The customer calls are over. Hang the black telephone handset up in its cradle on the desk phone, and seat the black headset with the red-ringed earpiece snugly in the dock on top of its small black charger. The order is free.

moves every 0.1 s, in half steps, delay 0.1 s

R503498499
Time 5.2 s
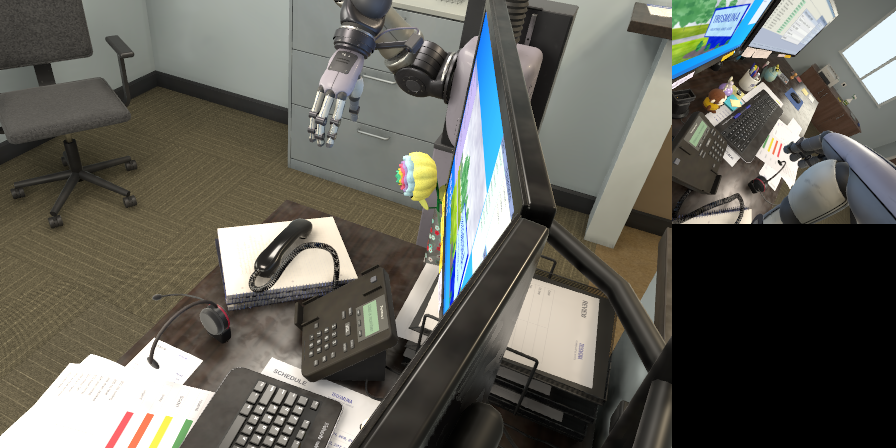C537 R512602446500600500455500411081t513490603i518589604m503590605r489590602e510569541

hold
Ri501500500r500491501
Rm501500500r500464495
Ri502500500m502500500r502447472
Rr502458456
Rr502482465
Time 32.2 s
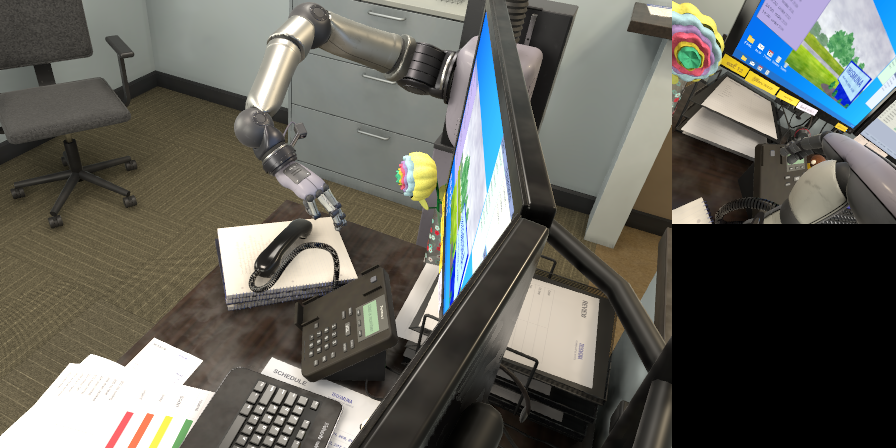C537 R507651453535594497563475427074t513496605i520583606m505583606r492534555e496592536

R442554570496462536500
R442564560497464537500
R442568552497466537500
R448564542498472532500
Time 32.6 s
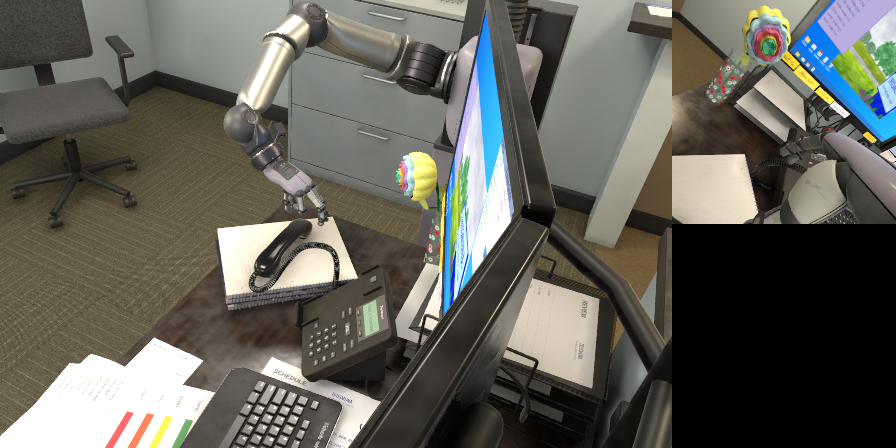C537 R497659465517599500581486443074t513496605i520583606m505583606r492534555e494593540

R457554532500478526500
R473534518499486516500
R487518508
R496506502499496504500
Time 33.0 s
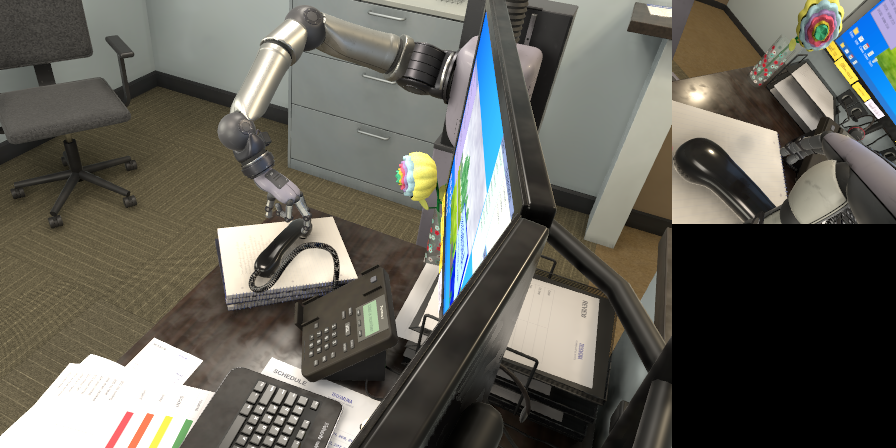C537 R489668471502600500589498454074t513496605i520583606m505583606r492534555e494595540

hold
hold
hold
hold
hold
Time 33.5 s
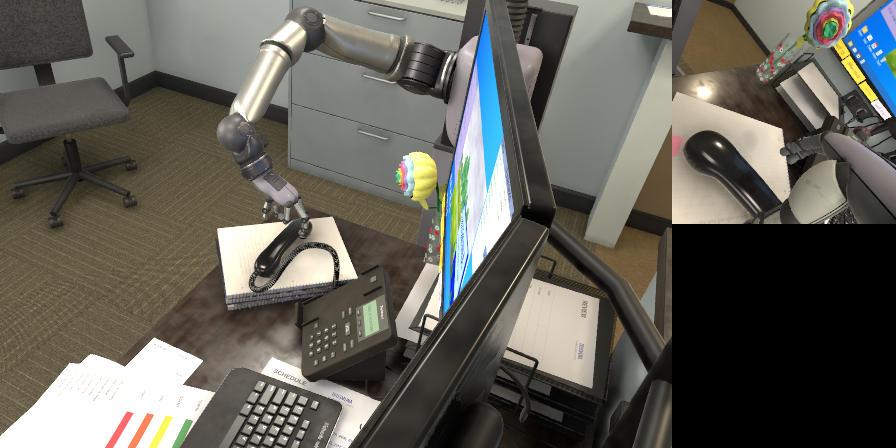C537 R488669471500600500590500456074t513496605i520583606m505583606r492534555e494595540

R504498498
hold
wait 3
R496522488t499505500i500496500m500496500
R490544479
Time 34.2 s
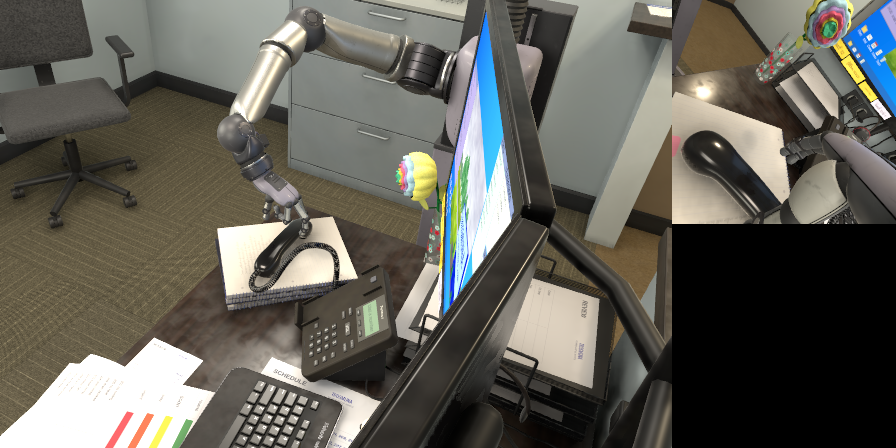C537 R488669471500600500590500456074t513496605i520583606m505583606r492534555e494595540

R491562477i500497500m500496500
R494564484t500504500i500497500m500495500
R500546493t500504500i500497500m500495500
Rt500504500i500497500m500495500
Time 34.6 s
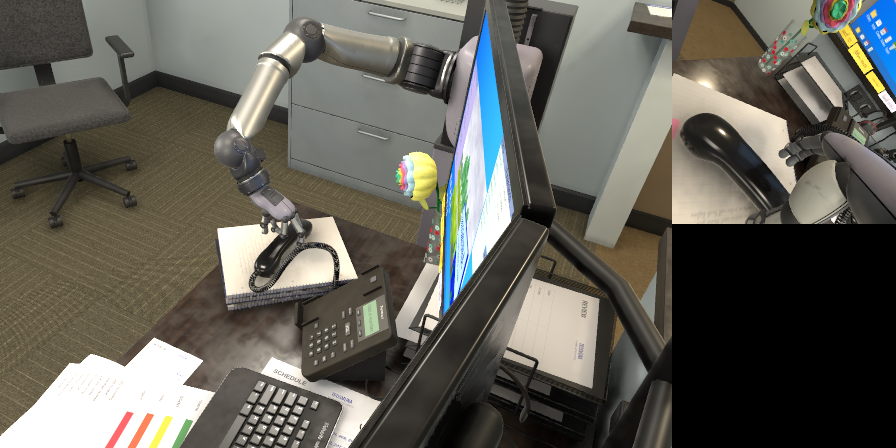C537 R487677468500600500590500456064t512502605i520578606m505578606r492534555e494600534

Rt500504500i500497500m500495500
Rt500504500i500497500m500495500
Rt500504500i500497500m500495500
Rt500504500i500497500m500495500
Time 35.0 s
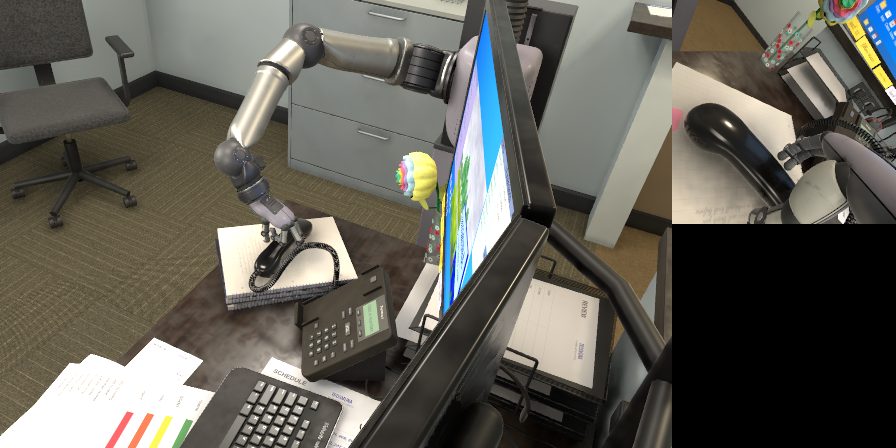C537 R487680468500600500590500456053t512507605i520574606m505571606r492534555e494601533

Rt500504500i500497500m500495500
R502498501t500504500i500497500m500495500
Rt500504500i500496500m500494500
Rt500504500i500496500m500494500
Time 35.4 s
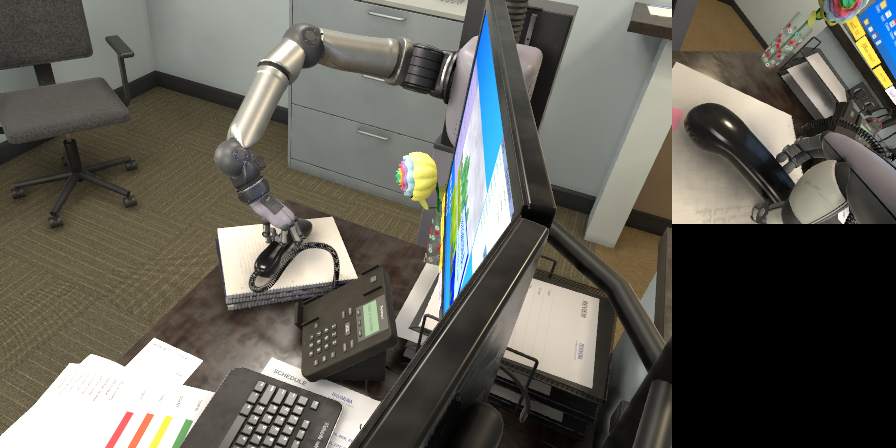C537 R487680468500600500590500456044t512511605i520570606m505565606r492534555e494601533

Rt500504500i500496500m500494500
Rt500504500i500495500m500500499
Rt500499500i500495500
Ri500494500
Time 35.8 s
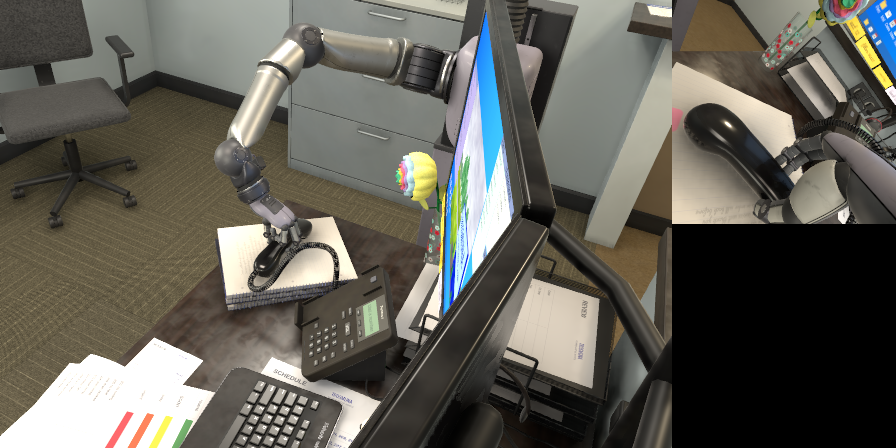C537 R487680468500600500590500456036t512514605i520565606m505561606r492534555e493601533

Ri500494500
hold
Rt501514498i499494498m500495499
Rt502528493i499488497m500489497r500500498
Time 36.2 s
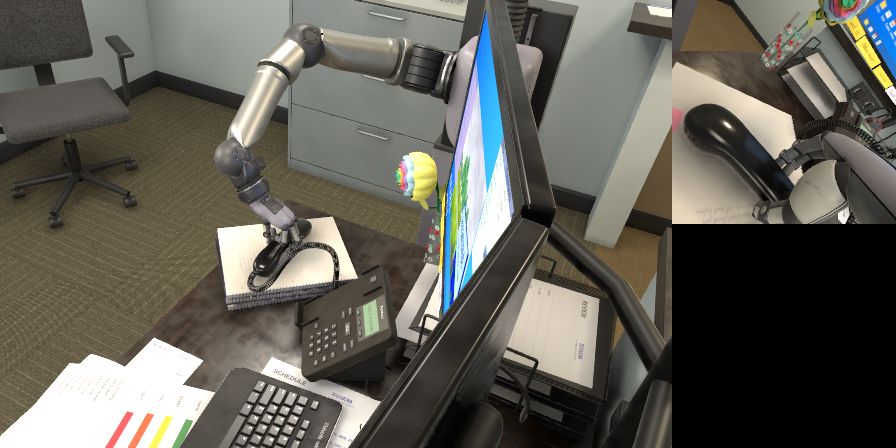C537 R487680468500600500590500456036t512513605i520560606m505562605r492534555e493601533

Rt504537487i498483495m499485495
Rt504534487i498482494r500500497
Rt504535487i498480493m499483494
Rm500483494r500500498
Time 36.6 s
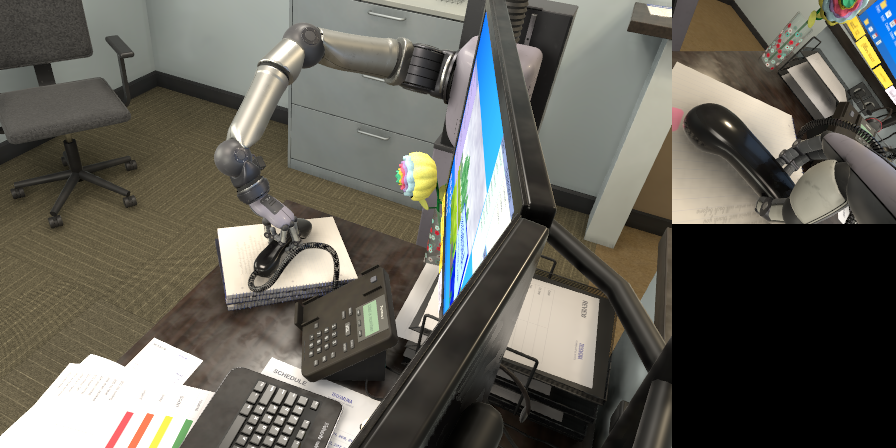C537 R487680468500600500590500456030t512517604i519560606m505560604r492534553e494601533

R501496498r500500498
R498482496496504502500
R495466489494508506500r500500498
R489454481485516512500
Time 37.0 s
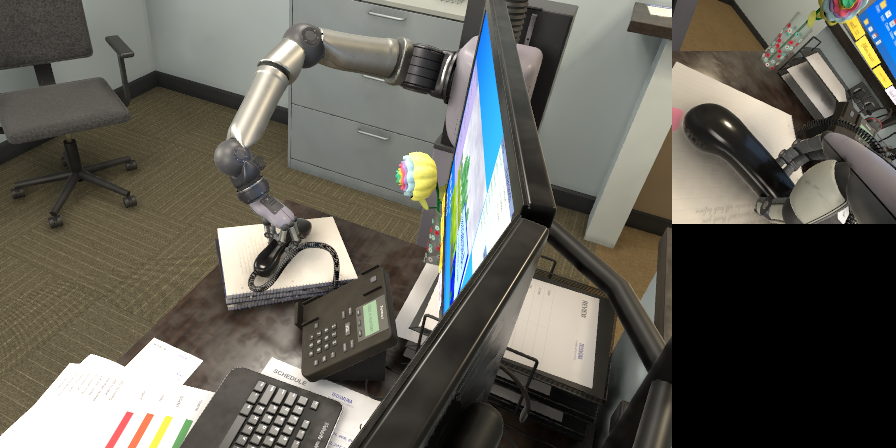C537 R487680468500600500590500456030t512516605i520559605m505559605r492534550e494601533

R484452470479524517500
R478456464474530521500t504535486r500501498
R477460459470532523500
R477464459469534525500
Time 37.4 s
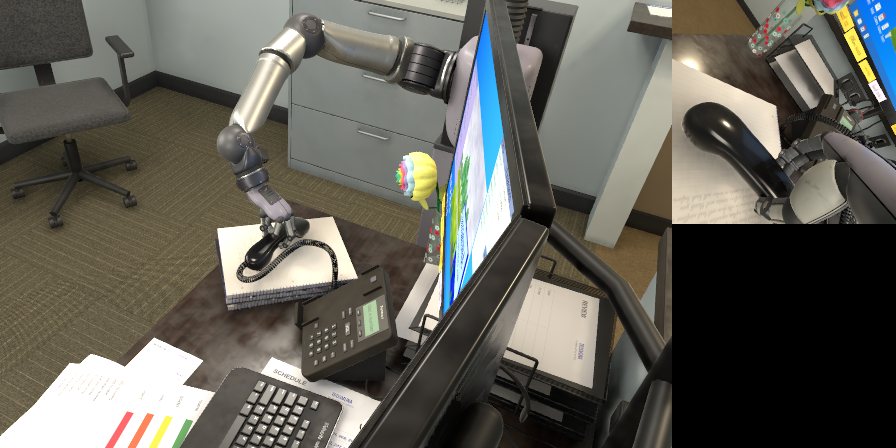C537 R484674463492599491584502446030t512516605i520559605m505559605r492534549e494597538

R478468457469534525500
R478470457469534525500i497481494r500501499
R479470455469532525500
R479472455469532525500
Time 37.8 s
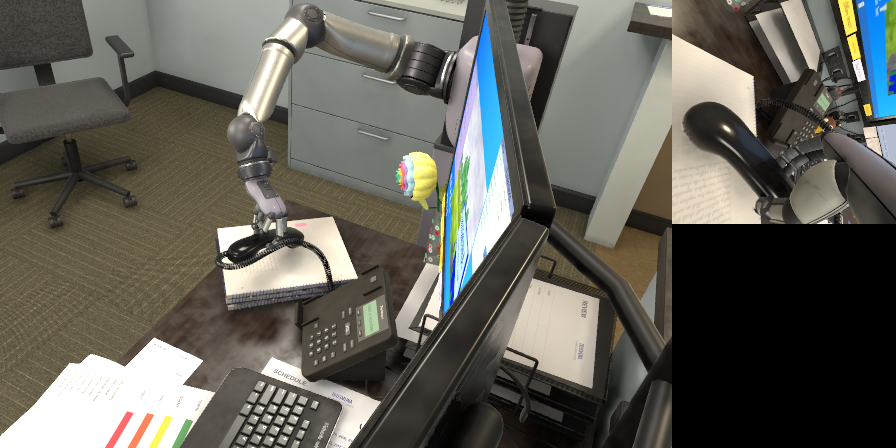C537 R479669456476594478573502431030t512516605i520559605m505559605r492535547e494594542

R481472456472532525500
R483476460474530521500
R488478468479524517500
R493484478485516512500
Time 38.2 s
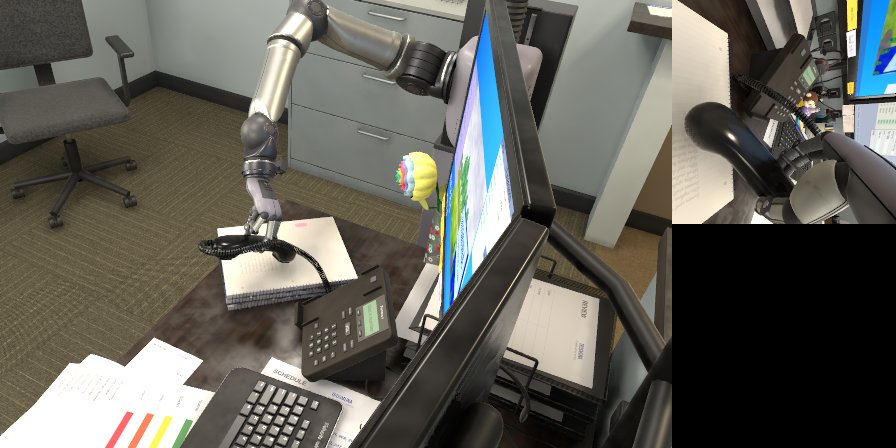C537 R475665449459586470559499420030t513517604i519559605m505559605r492536547e495590542

hold
hold
hold
hold
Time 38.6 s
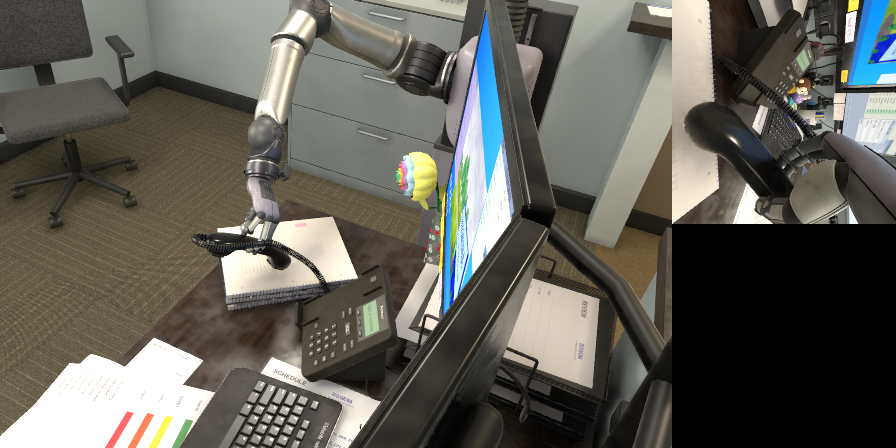C537 R474663446453582467554497416030t513517604i519559605m505559605r492536547e496588540

R499500476497508498500
R497504450494516494500
R493508426494522491500t504538485i498479493m499482493
R491510415493526488500
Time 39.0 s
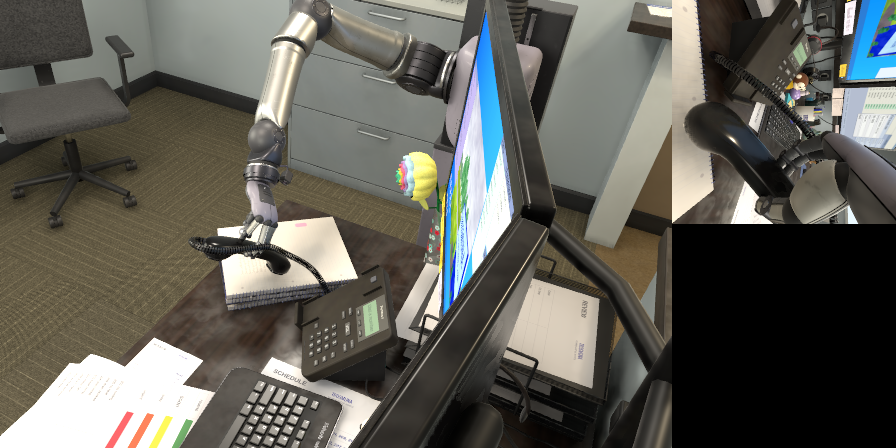C537 R473663442453582468550495413030t513517604i519559605m505559605r492536547e497589538

R492508411492528487500
R494506415491528485500
R502500425492526483500
R512494441494524480500
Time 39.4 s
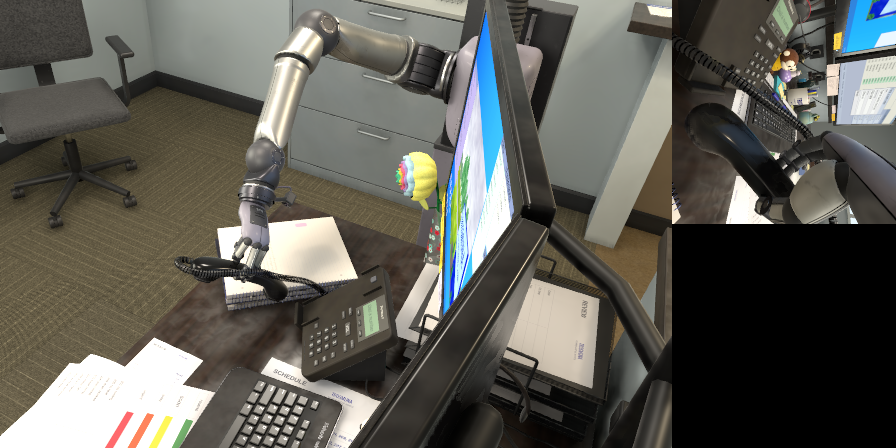C537 R472665428455585472536489407030t512517605i519559605m504559605r492536547e500592524

R524486468499518476500
R534478491502514472500
R544470512504510469500
R550468526504508464500
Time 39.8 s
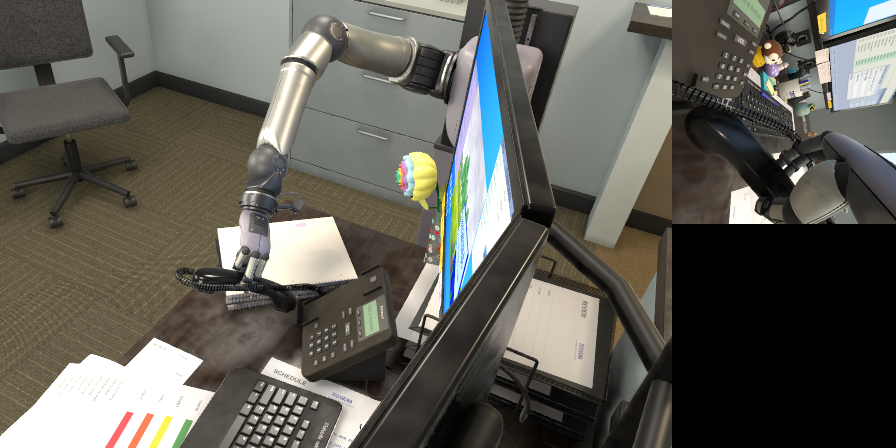C537 R475664423464590476525484404030t512517605i519559605m504559605r492536547e504592517

R556466532506508461500
R560468532507506457500
R559472527511506454500
R554480519512504453500
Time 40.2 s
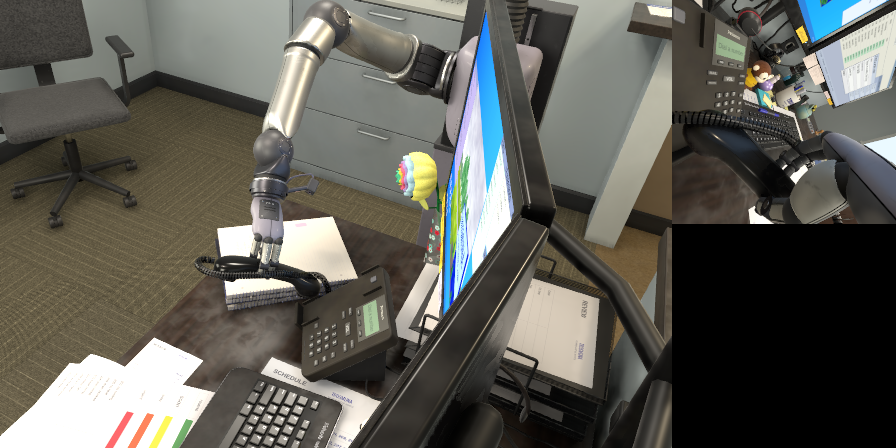C537 R484660428483596480517483403030t512516605i519559605m504559605r492536547e505586521

R547490509514504454500
R540496500514504454500
R537502495514504454500
R538506494514504454500e500526474
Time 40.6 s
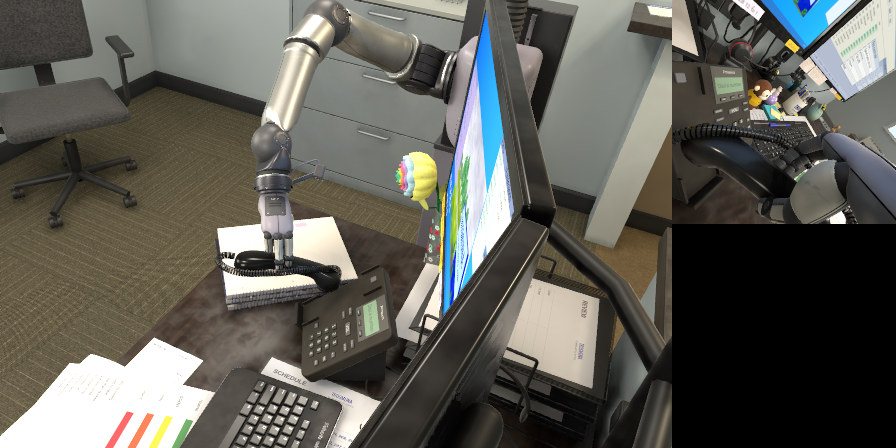C537 R492659429506599487511486402030t511516605i519559605m504559605r492536547e505585521

R538508494515502452500
R538510494515502452500
R538510494515504452500
R540512493514504454500
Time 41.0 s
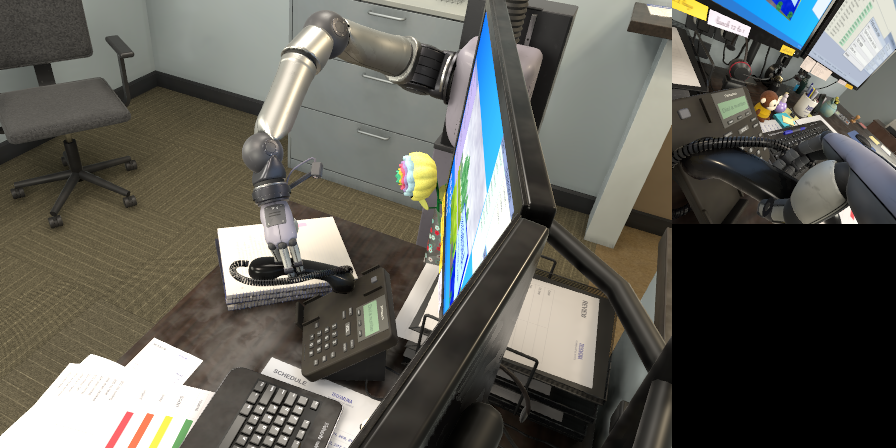C537 R498660428531595494507492401030t509517604i519558605m504559605r492536547e505590517

R542514494512504456500
R542516494512502460500
R537518495510502466500
R532518499508502474500
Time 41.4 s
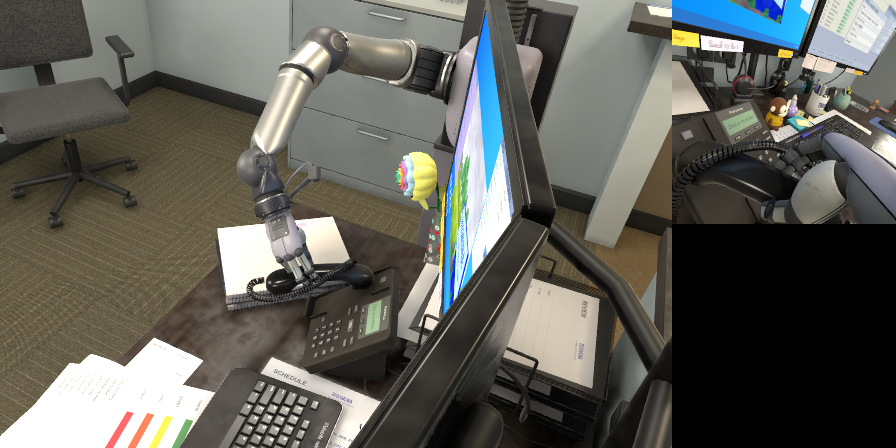C537 R504663428552586500504498400029t507516604i519557605m504559605r492536547e504596514

R524512499
R514506500503502492500i499480493m500481493
hold
R502498501501500498500
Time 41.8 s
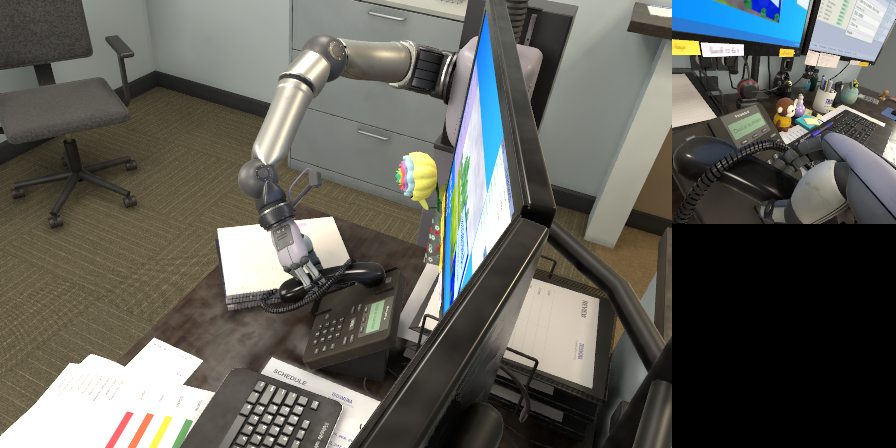C537 R508665427559580502503500400029t508516604i520557605m504560605r492536547e504600512

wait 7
R503498502
hold
hold
hold
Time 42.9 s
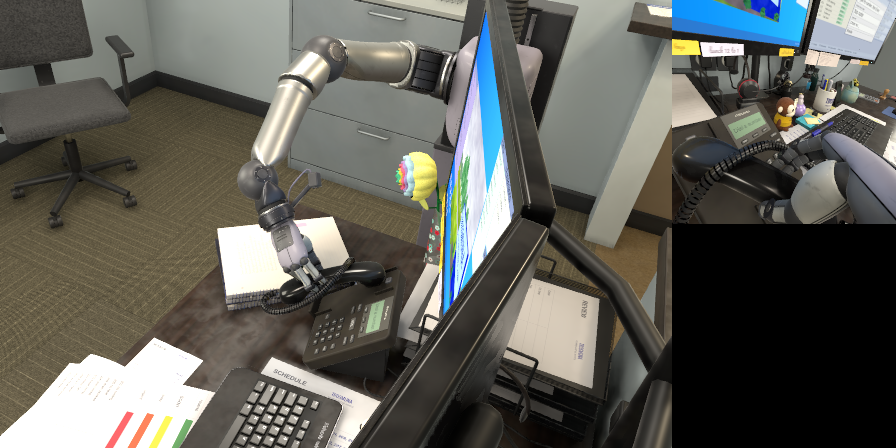C537 R508665427560580502503500400029t508516604i521557605m505560605r492536547e504600512

R495494504502506497500
R489492505503512492500
R485490509503520488500
R483488511504524483500
R490490515504524479500
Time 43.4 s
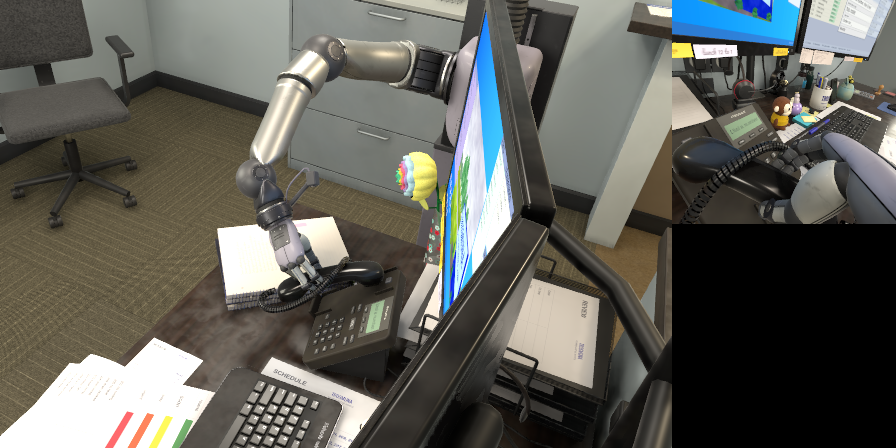C537 R507665428562578500498501400029t508516604i521557605m505560605r492536547e503600513

R496492517504524476500
R505496518502524475500
R510496518500524474500
R518498517500522471500
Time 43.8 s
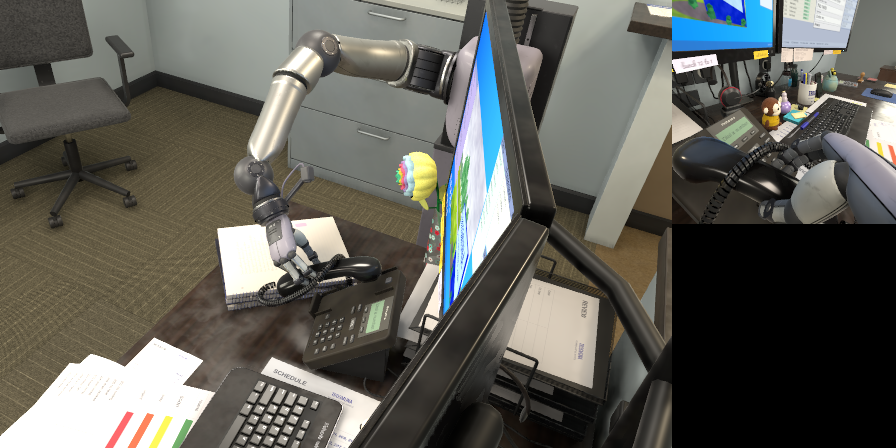C537 R505664430570571493485504401029t508516604i521557605m505560605r492536547e501599518

R523498515500518471500
R530502513498516470500
R534504510498514470500
R536504507497514472500
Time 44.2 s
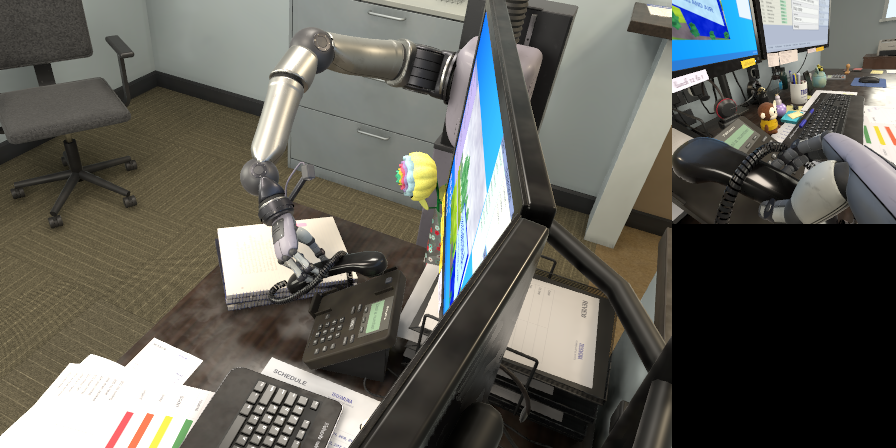C537 R509664432579559484476507403029t508516604i521557605m505560605r492536547e498600523

R532504506497512476500
R524502504497508483500
hold
hold
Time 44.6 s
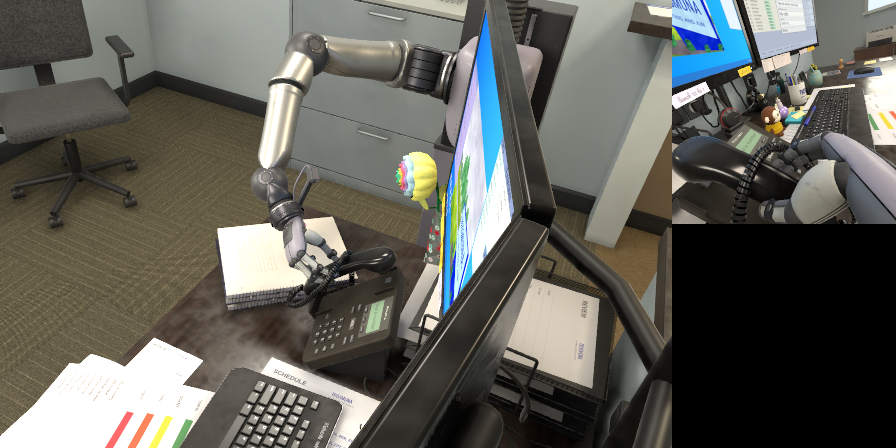C537 R513664433585548478470509405029t507516604i521557605m505560605r492536547e495603526

hold
hold
R503498502
R506500502503498502500
R507504500504498505500
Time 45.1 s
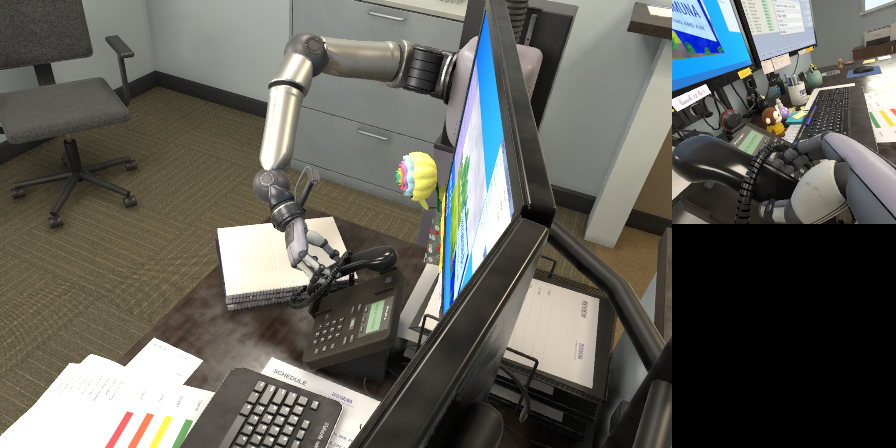C537 R514664433586546477470509405029t507516604i521557605m505560605r492536547e495604527

R510506499506498506500
R510510499506498506500
R510510499
R510512499
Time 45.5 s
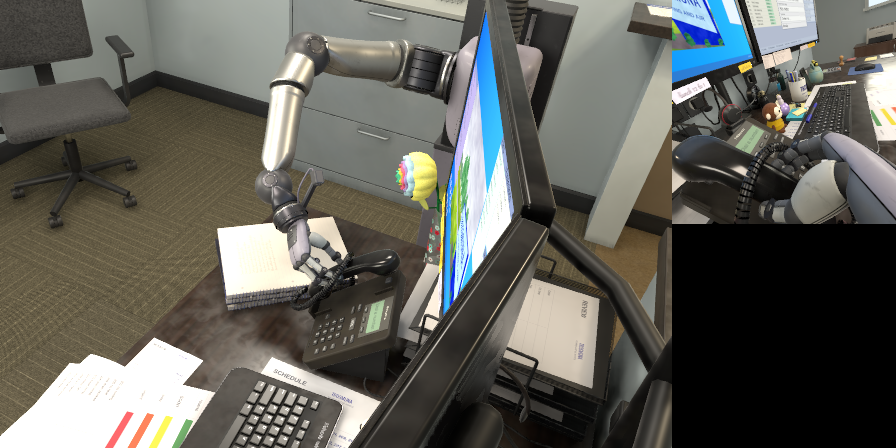C537 R515666433585549479470511405029t507516604i521557605m505560605r492536547e496603525

R510512499
R511512498
R511510498
R510510499
